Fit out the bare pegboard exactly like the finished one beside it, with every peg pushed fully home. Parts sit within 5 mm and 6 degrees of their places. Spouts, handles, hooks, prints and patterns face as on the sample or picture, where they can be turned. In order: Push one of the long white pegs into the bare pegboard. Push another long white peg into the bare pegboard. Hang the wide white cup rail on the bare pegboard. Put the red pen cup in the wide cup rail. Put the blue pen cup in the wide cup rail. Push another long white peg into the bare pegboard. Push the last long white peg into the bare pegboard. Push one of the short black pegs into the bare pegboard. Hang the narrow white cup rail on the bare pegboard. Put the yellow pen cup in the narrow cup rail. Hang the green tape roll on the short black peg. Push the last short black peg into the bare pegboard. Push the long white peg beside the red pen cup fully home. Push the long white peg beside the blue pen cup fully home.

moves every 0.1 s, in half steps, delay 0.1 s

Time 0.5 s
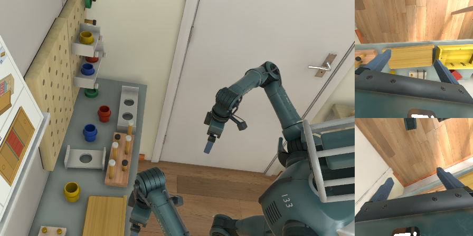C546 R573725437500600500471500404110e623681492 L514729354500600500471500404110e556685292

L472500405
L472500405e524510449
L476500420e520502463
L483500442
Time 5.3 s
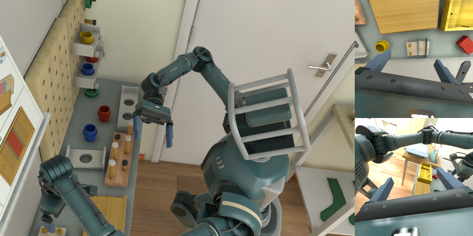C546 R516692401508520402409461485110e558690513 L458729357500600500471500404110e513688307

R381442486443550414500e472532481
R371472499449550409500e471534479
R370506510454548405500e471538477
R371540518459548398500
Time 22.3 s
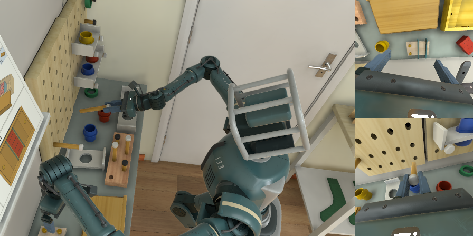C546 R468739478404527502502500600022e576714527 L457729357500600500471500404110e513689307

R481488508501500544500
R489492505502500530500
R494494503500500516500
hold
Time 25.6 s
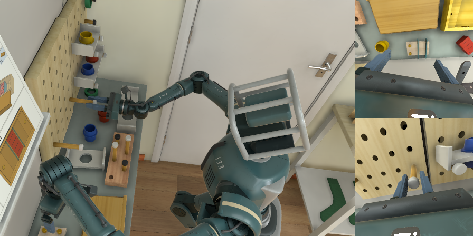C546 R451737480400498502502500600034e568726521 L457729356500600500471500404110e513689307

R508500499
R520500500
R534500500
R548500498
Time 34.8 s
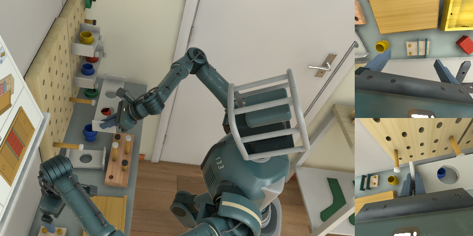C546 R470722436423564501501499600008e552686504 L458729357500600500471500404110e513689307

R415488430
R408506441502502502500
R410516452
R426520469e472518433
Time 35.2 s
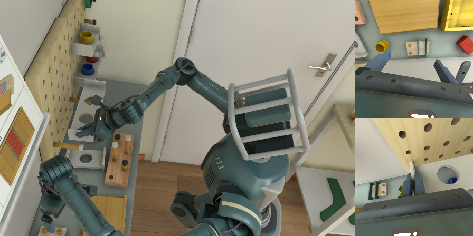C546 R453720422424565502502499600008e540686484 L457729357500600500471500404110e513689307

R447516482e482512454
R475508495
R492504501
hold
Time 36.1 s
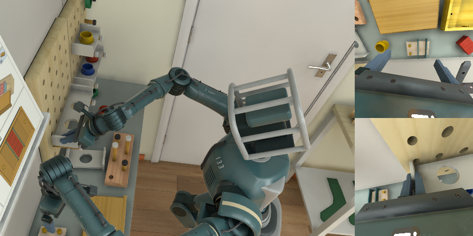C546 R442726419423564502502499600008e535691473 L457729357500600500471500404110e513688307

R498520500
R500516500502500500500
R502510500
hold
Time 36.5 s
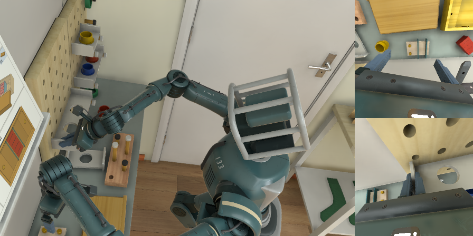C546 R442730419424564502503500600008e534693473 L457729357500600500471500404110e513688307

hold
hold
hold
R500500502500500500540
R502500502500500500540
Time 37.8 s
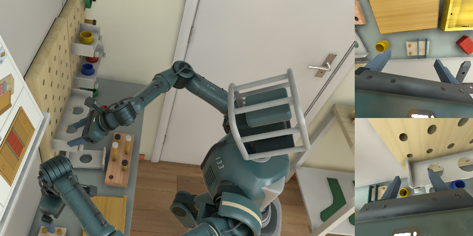C546 R452721424423564502503500600070e538688481 L457729357500600500471500404110e513688307

R546540613500516498500
R540562618500524498500
R534578613498528496500
R529584609498532496500
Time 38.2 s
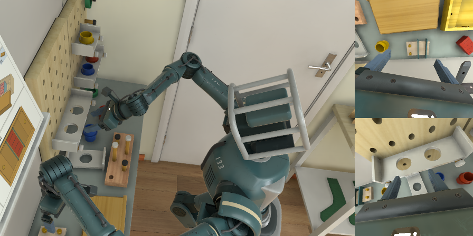C546 R462732450425565514518501598070e549691502 L458729357500600500471500404110e513688307

R525584610500534496500
R524586612500538496500
R520578614498540496500e522530530
R516574617497542494500
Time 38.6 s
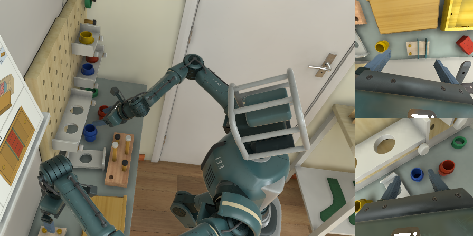C546 R467749474433567532544501590070e554699511 L458729357500600500471500404110e513689307

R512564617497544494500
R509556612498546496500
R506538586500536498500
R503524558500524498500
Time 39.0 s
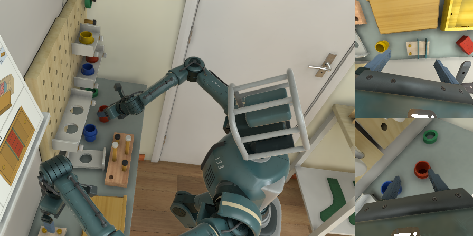C546 R469760494446570547567501575070e556704513 L457729357500600500471500404110e513689307

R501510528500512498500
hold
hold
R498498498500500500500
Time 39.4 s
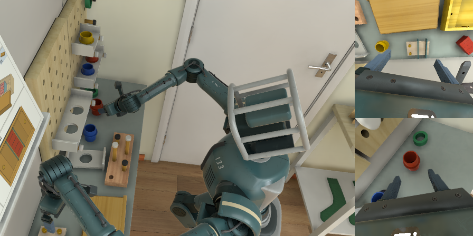C546 R469762500451570551572501569070e556705514 L457729357500600500471500404110e513689307

R498500500
R496500502500498500500
R489500511500492500500
R477500525500482500500
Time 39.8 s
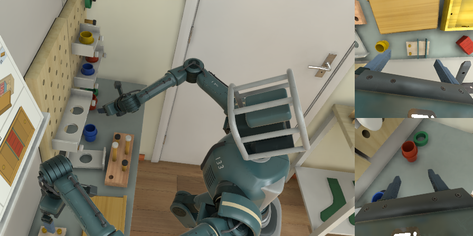C546 R468762500450571550572501570070e556705514 L457729357500600500471500404110e513689307

R464502539500472500500
R459502543500470500500
R466500536500474500500
R477500525500482500500
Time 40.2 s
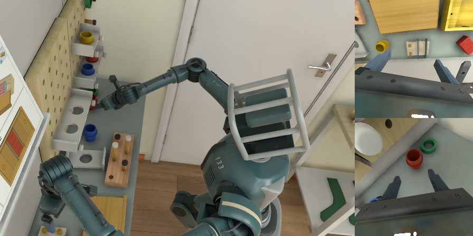C546 R461763508442571541557500582070e559706516 L458729357500600500471500404110e513689307

R489500511500490502500
hold
hold
R500500500
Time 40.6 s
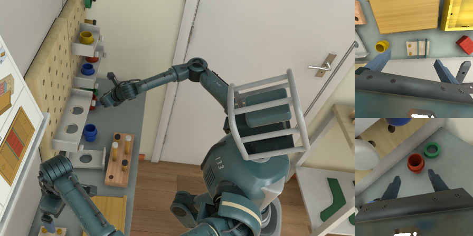C546 R459763510439570537552500585070e560707517 L457729357500600500471500404110e513689307

hold
R496500502
R487500512505500505500e496500497
R477502523508500513500e496504497
R464508533510500517500
R458516535510500517500
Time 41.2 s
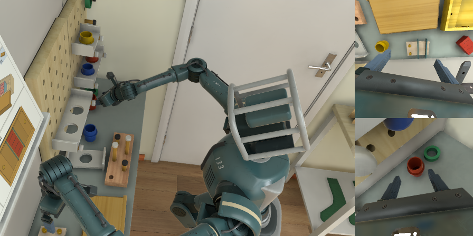C546 R455763513435565539552500585070e559708516 L458729357500600500471500404110e513689307

R461528529507500511500
R470534522503500506500
R476532515
R481526512
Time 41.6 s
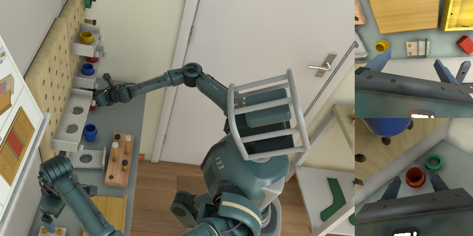C546 R448769519431559542552500585070e555713513 L457729357500600500471500404110e513689307

R491514505
hold
hold
R500500500
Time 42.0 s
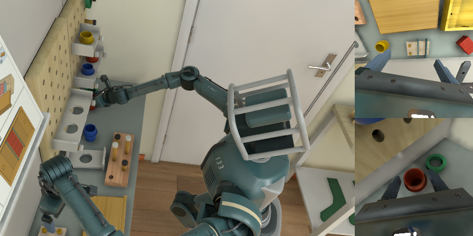C546 R446771520431559542552500585070e554715512 L458729357500600500471500404110e513689307

R500500500500500500460
R500500500500500500460
R500500500500500500460
R500500500500500500460
R500500500500500500460
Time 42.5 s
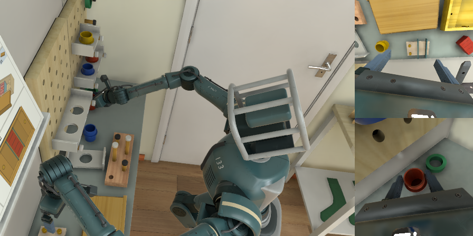C546 R446771520431559542552501585051e554715512 L458729357500600500471500404110e513689307

R500500500500500500490
R500494500500500500490
R502480500500500500490
R505460493500498500500
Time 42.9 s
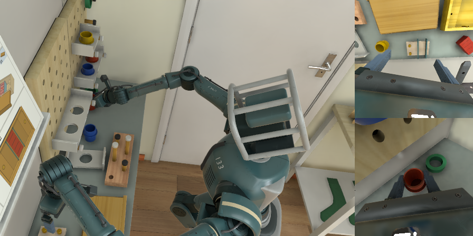C546 R446771520431559542552500585047e554715512 L457729357500600500471500404110e513689307

R519446476500492500500
R533440460500486500500
R544440446500482500500
R551440435500478500500e542462531
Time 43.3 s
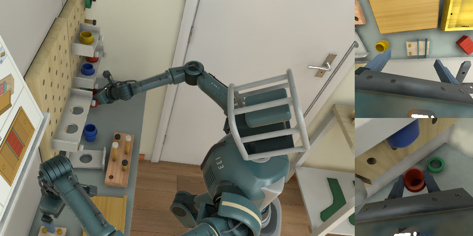C546 R450761516429559538548500588047e559709516 L457729357500600500471500404110e513689307

R558440427500476500500e548460530
R561434420500474500500
R559430418500474498500
R551420419500474498500
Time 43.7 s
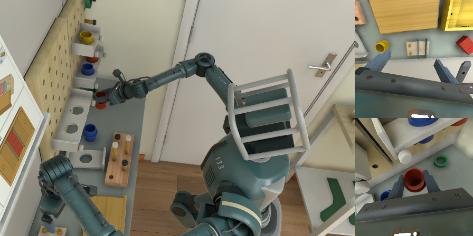C546 R463746499423558524530500595047e570699523 L458729357500600500471500404110e513689307

R537410423500478498500
R517400427500482500500
R489396439500488500500
R463404446500492500500
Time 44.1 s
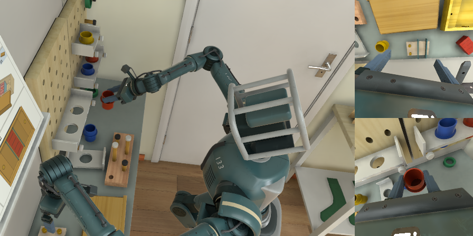C546 R469727483420559513516500599047e571691522 L458729357500600500471500404110e513689307

R434424439498490500500e443458448
R417452433500488500500e430470438
R410480436500486500500e428490436
R417502444500488500500e434506439
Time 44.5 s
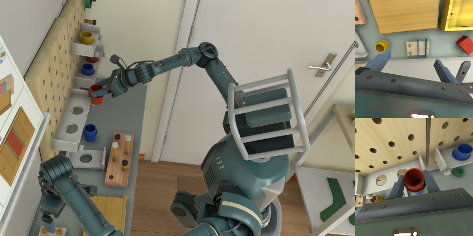C546 R458714473420559508510500599047e562685513 L458729357500600500471500404110e513688307

R437510459498492502500e452512455
R460510473500494502500e470510471
R482504488e488504487
hold
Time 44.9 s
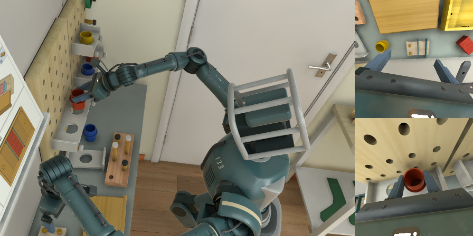C546 R444715463420559502503500600047e551686503 L457729357500600500471500404110e513688307

hold
R500500502
R500504502
R500512502
R500520500
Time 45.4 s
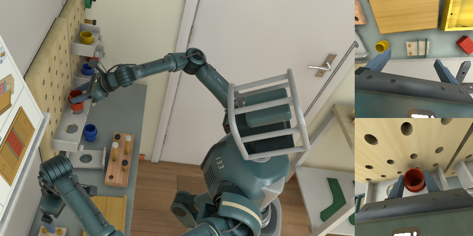C546 R443715463419559502503500600047e551686503 L457729357500600500471500404110e513689307

R500522500
R500520500
R500520502
R500518500
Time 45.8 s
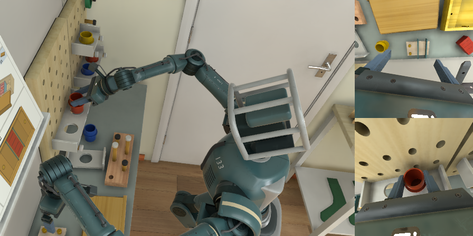C546 R443719463419559502503500600047e551688504 L457729357500600500471500404110e513689307

R500510500
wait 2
R500500500
hold
R500510500
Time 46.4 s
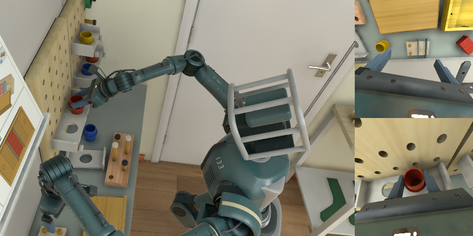C546 R443721463419559502503500600047e550689504 L457729357500600500471500404110e513689307

R500524500
R500534500
R500534500
R502524500
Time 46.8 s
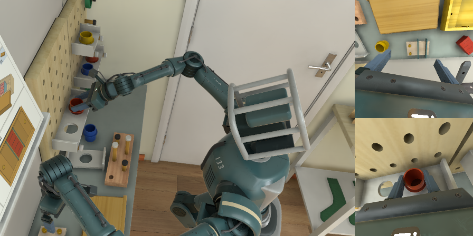C546 R443727463419559502503500600047e550692504 L457729357500600500471500404110e513689307

hold
R500502500
hold
R500500500500500500523
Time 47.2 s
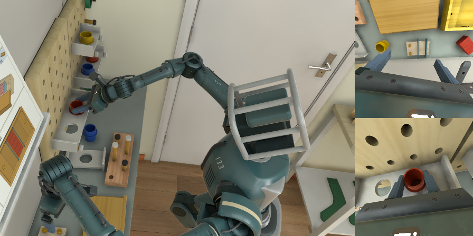C546 R443729463419559502503500600047e550692505 L458729357500600500471500404110e513689307

hold
hold
hold
hold
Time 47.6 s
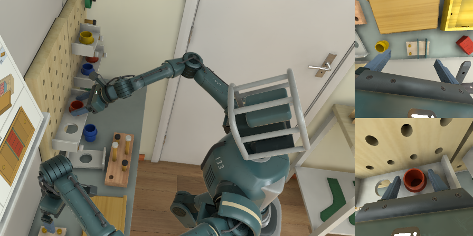C546 R443729463419559502503500600070e550692505 L458729357500600500471500404110e513689307

R508490501
R522474499
R540468499500502498500
R557476501500508496500
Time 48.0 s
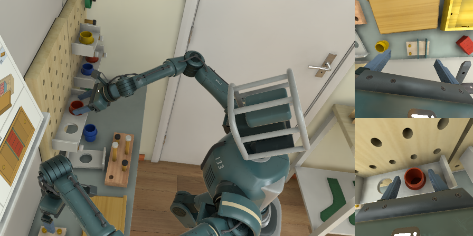C546 R448724463420559502503500600070e552690507 L457729357500600500471500404110e513689307

R569516504497518494500e525486521
R575560505497528492500
R560600517497534490500
R534618530497536490500
